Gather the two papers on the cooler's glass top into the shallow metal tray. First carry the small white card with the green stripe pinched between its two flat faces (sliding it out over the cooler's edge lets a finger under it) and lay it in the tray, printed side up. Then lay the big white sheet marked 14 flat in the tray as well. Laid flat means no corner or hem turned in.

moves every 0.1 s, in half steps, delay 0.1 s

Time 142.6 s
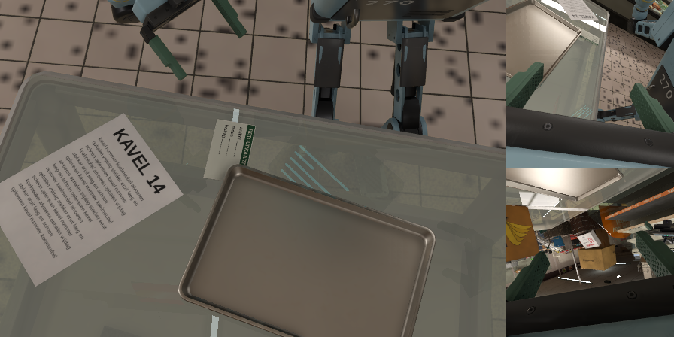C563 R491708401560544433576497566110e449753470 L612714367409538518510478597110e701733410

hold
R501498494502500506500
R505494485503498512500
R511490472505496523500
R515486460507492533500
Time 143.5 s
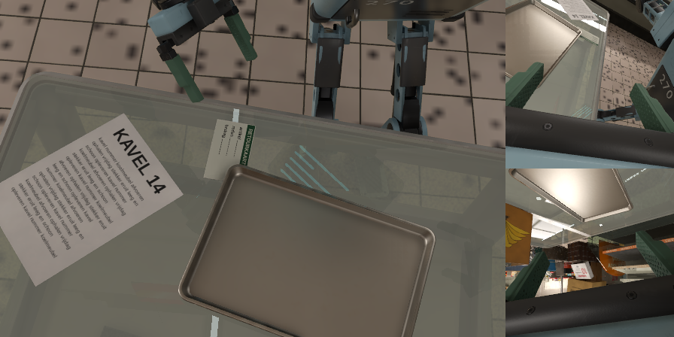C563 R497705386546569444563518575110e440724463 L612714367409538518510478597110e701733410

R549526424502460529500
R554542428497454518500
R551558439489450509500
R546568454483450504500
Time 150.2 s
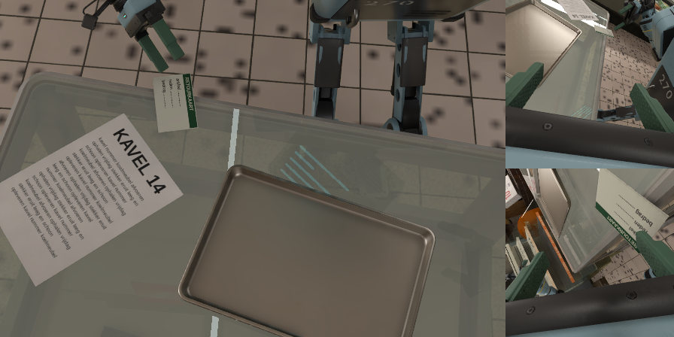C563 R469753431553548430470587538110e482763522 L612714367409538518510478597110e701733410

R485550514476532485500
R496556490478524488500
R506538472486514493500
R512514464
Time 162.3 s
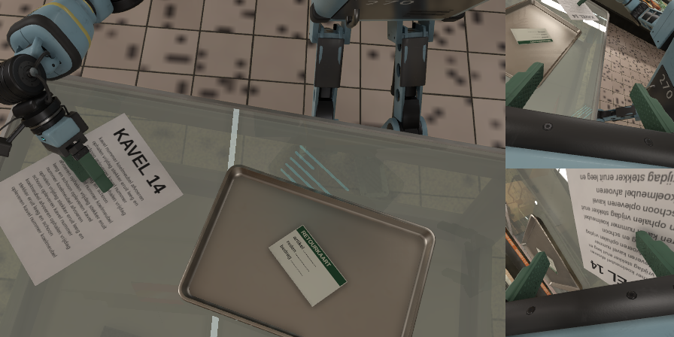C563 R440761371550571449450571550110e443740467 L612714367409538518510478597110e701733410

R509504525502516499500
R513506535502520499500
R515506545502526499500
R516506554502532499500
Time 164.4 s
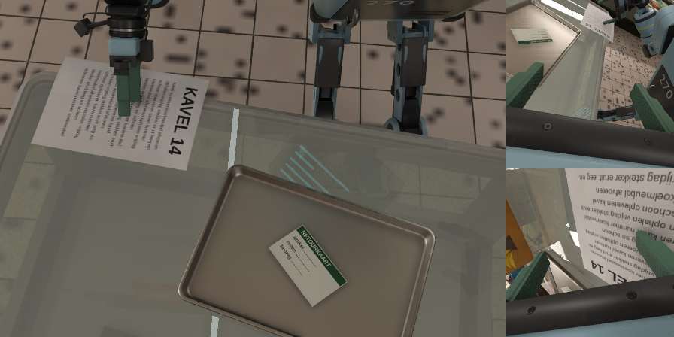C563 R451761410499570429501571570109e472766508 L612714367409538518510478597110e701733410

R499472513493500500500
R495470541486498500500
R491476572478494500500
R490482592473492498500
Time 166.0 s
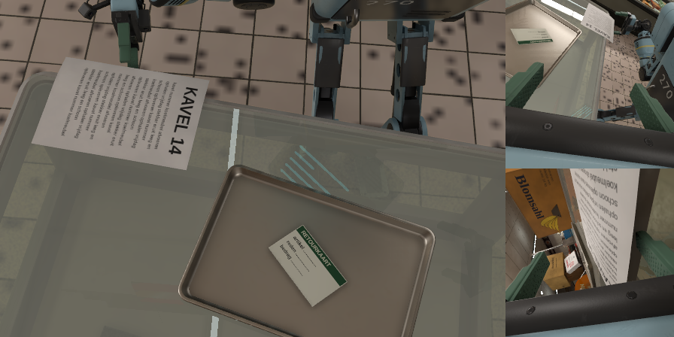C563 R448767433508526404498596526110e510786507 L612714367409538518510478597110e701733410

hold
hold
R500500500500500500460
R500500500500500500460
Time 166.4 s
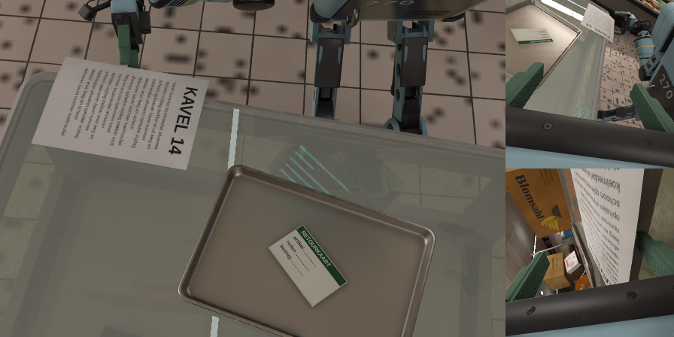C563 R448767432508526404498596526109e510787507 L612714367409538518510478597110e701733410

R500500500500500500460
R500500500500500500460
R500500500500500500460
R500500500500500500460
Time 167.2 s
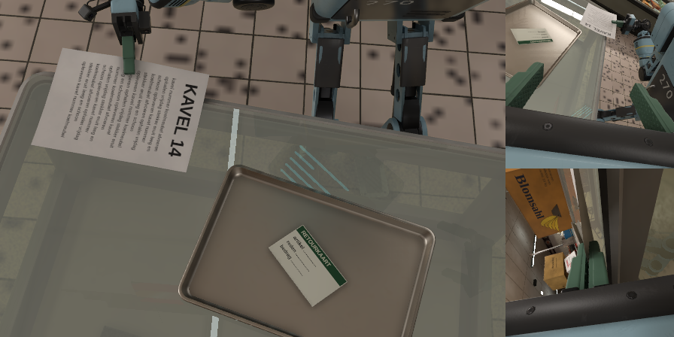C563 R448767432508526404498596526001e510787507 L612714367409538518510478597110e701733410

hold
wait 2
R502482492502500499500
R503462482503500498500
R503440472505502497500e454490499
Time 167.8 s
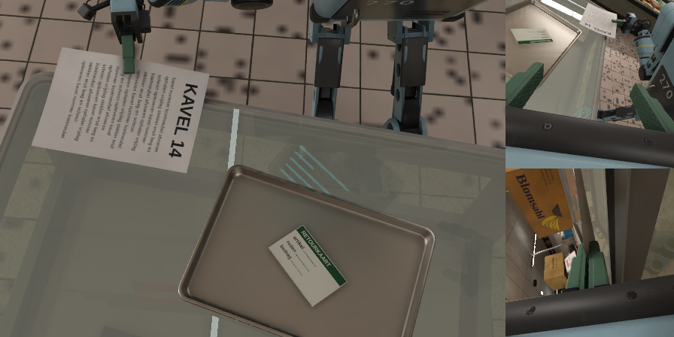C563 R449764431508527404499596527001e509786507 L612714367409538518510478597110e701733410

R505420463508502497500e434482497
R506408458510502496500
R508406457508502495500
R510406456508502495500
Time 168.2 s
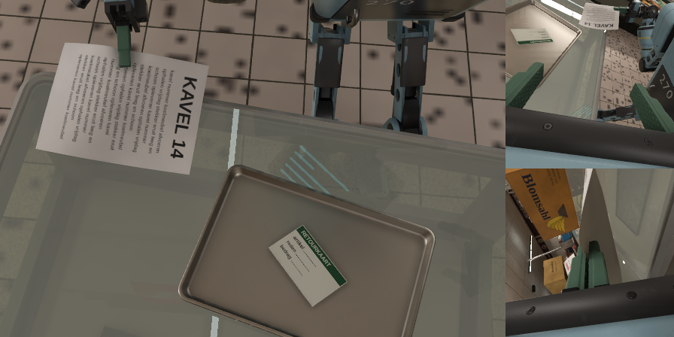C563 R449746423508533406502594533001e494782507 L612713367409538518510478597110e701733410

R510408453508502495500
R518414446507502496500
R528424437507502496500
R540438429507502496500
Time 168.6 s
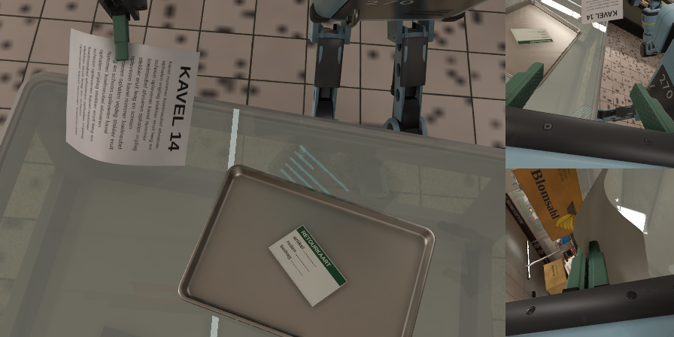C563 R453727411508538408505592539001e472769504 L612714367409538518510478597110e701733410

R550452423505504497500
R558470420503504498500
R565484420503504498500
R567492419503504498500
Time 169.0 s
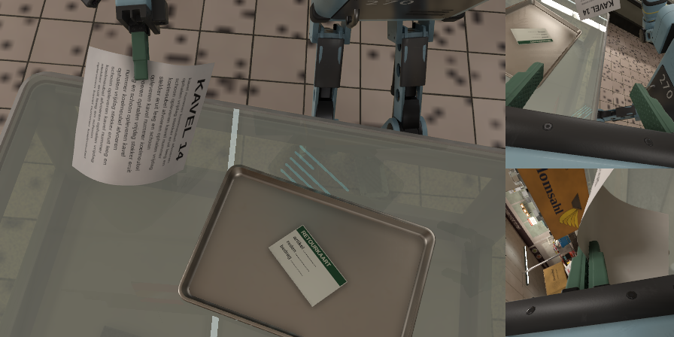C563 R464718394506542409508590542001e455755495 L612714367409538518510478597110e701733410

R567494419502504499500
R567496419502504499500
R570498420502504499500
R567498419501504497500
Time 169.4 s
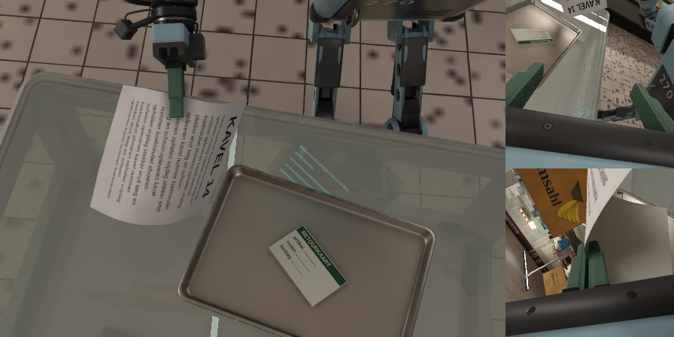C563 R479716376503543410510590544001e444739481 L612714367409538518510478597110e701733410

R567496419502504496500
R567496419503504498500
R566496417502504499500
R566496417502506499500
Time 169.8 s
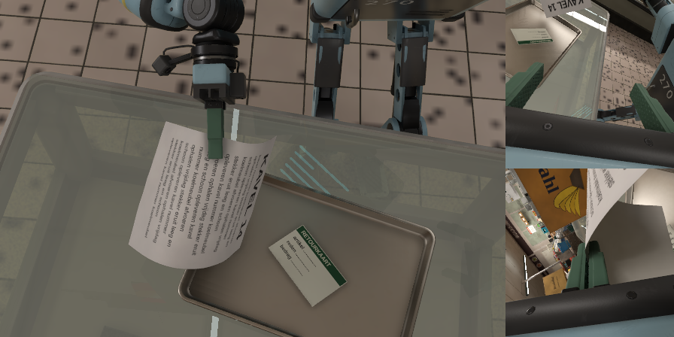C563 R494715358502545411512589544001e439714461 L612714367409538518510478597110e701733410

R566496417e540398399
R566496417502504499500e550420399
R566496417503504498500
R564498419503504498500
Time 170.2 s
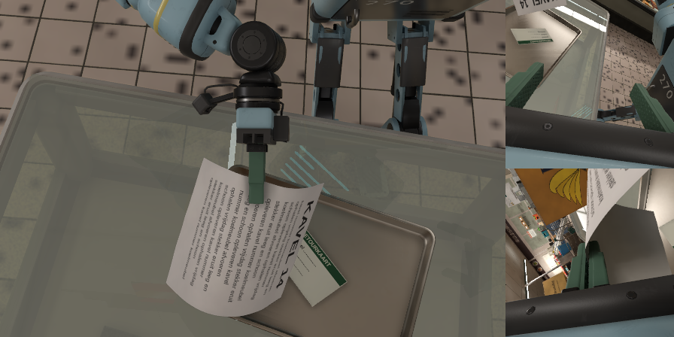C563 R509715340499546411514588545001e447692439 L612714367409538518510478597110e701733410

R563504420501504497500
R555524429499504498500
R544546446
R532564480502502499500
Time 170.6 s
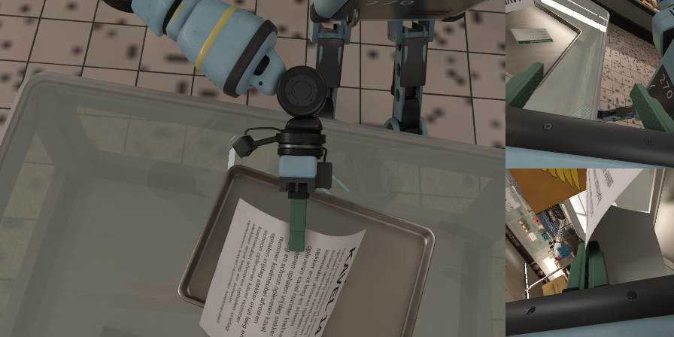C563 R523718324497547412516588546001e462682420 L612714367409538518510478597110e701733410

R527570513503500498500e512526474
R524566542504500500500e499526487
R521560558506500498500
R519558564508500497500
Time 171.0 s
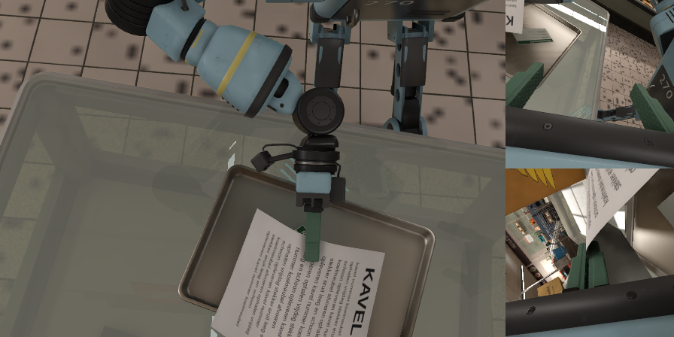C563 R529733328498549413516586548001e466686413 L612713367409538518510478597110e701733410

R520562561509500499500
R518566557510500501500
R518566555511500502500
R515564550514498503500
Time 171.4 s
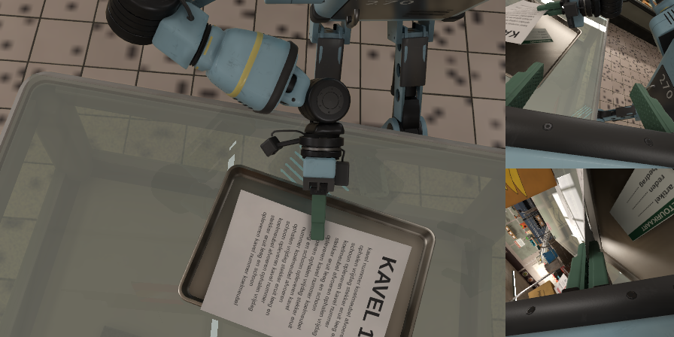C563 R534748343498555416516583554001e467691410 L612714367409538518510478597110e701733410

R514560544514498503500e511520484
R512556537514498503500e511520484
R510550531514498503500e507516486
R506544525514498503500
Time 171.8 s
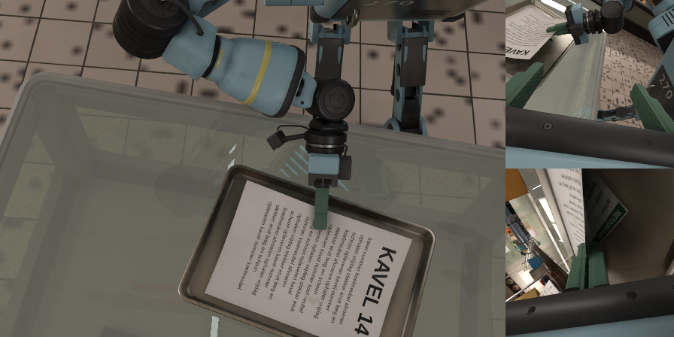C563 R537759350498562422514578561001e468694408 L612714367409538518510478597110e701733410

R505536518511498502500
R504520510
hold
hold
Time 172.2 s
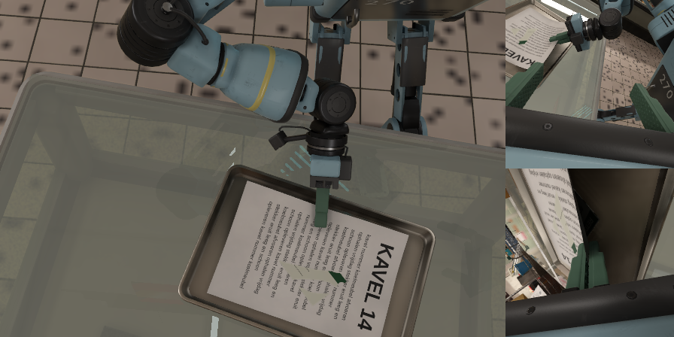C563 R538766353498567425512574566001e470696406 L612714367409538518510478597110e701733410

hold
R500498500500500500520
hold
R500500500
hold
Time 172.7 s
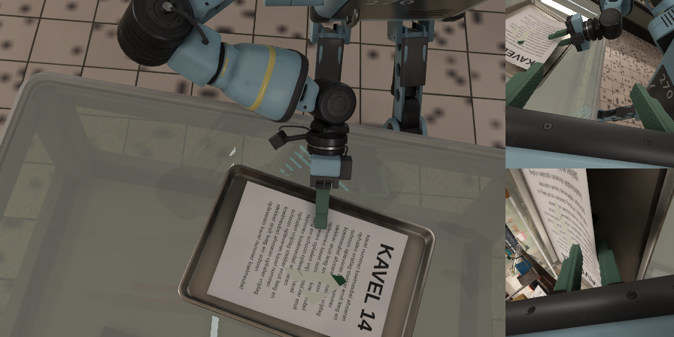C563 R538765354498567425512574566021e470696406 L612714367409538518510478597110e701733410

R500500500502500499507
R501500502506500501500
R504498502512500500500
R510494512512500500500
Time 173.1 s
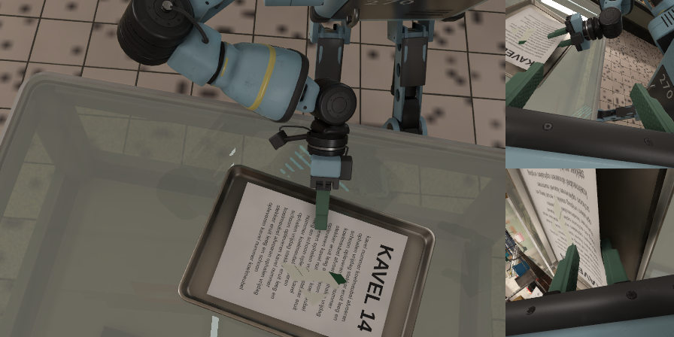C563 R538765354498569427512572568028e470695406 L612714367409538518510478597110e701733410

R512490526507500500506
R514484536
R513478539500500500527
R514456536
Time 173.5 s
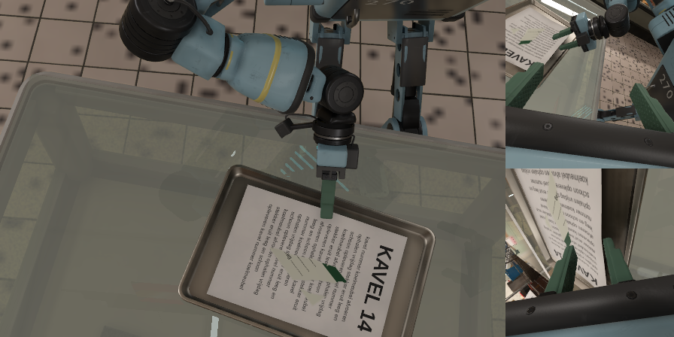C563 R541763360498572431512569571041e471692406 L612714367409538518510478597110e701733410

R511426529500500500540
R509410525498500501500e494450528
R508406523498500501530e493452530
R506418520e495456529
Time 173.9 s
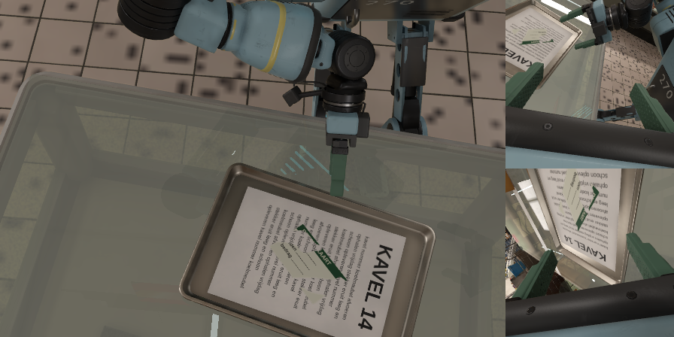C563 R543746366498571430512570571095e471684409 L612714367409538518510478597110e701733410

R505432516500500500507e497462525
R505454511e499476517
R503474505
R501490502
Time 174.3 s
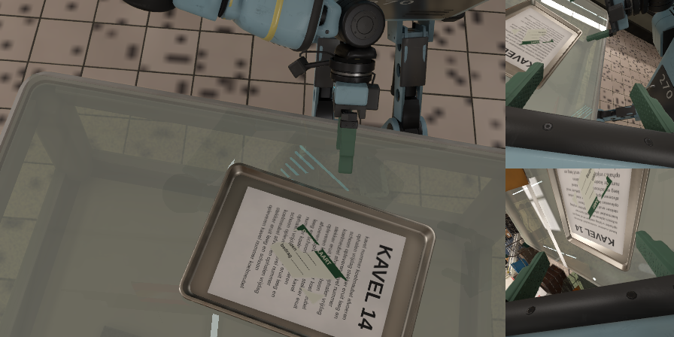C563 R544733370498571430512570571110e470676415 L612714367409538518510478597110e701733410

hold
hold
hold
hold
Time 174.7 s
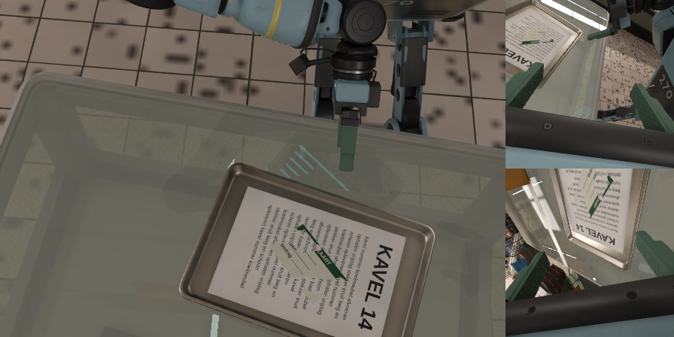C563 R544732370498571430512570571110e470675415 L612714367409538518510478597110e701733410

hold
hold
hold
hold
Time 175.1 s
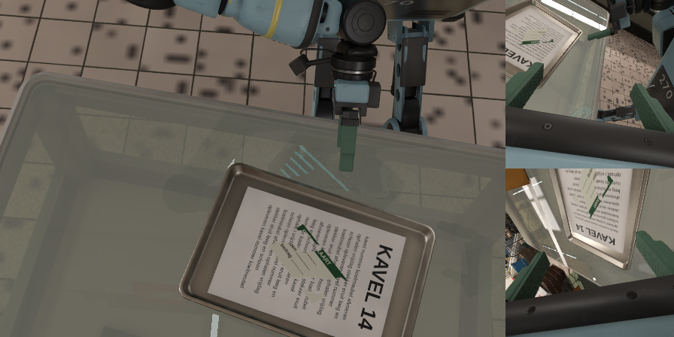C563 R544732370498571430512570571110e470675415 L612714367409538518510478597110e701733410

hold
hold
hold
hold
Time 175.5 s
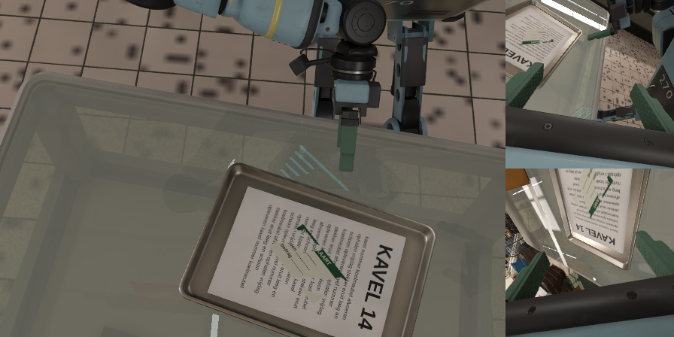C563 R544732370498571430512570571110e470675415 L612714367409538518510478597110e701733410

done
